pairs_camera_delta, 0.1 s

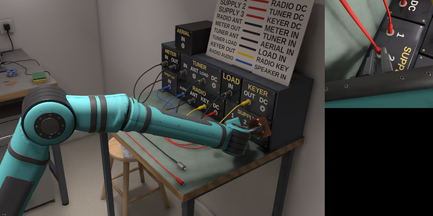R 285 85 1268, 29 -5 96, -32 -95 5, 11. Camera 688, -1 -89 -45

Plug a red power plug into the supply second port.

position x=+6 y=-2 z=+4 grip=-10
